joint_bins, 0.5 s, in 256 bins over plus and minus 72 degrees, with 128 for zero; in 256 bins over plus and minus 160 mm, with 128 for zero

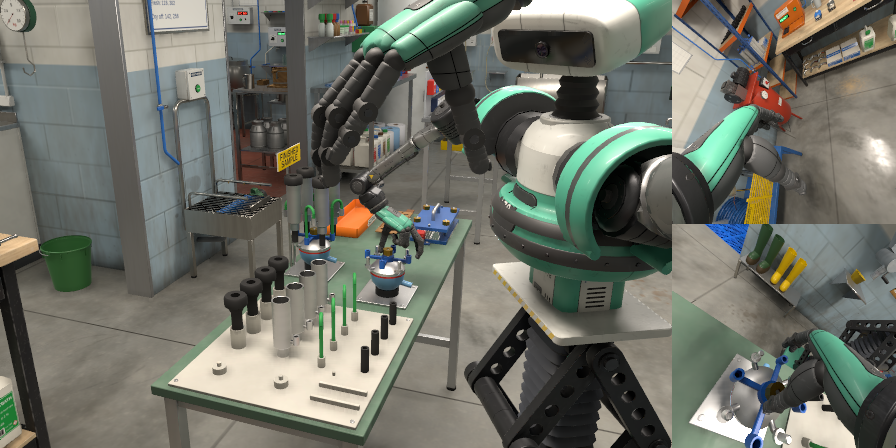R joints 36 91 -80 64 -71 88 -6, 131 -652 133, -1 0 -100, -89 45 1, 93, tips 15 -7 124, 24 100 126, 6 100 125, -10 40 66, -21 39 59. L joints 15 114 20 89 112 -87 7, 383 458 668, 0 1 -100, -100 0 0, 96, tips 15 12 123, 21 -106 124, 4 -106 125, -13 -107 122, -28 -104 102. Torso joints 385. Base. Camera 486 902 780, -11 -94 -34, -99 11 -1

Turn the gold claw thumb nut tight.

124 136 124 139 132 121 129 239 128 130 129 128 128 128 128 128 128 128 128 128 128 128 128 128 128 128 128 128 128 128 255 128 128 128 128 128 128 128 128 128 128 128 128 128 128 128 128 128 128 128
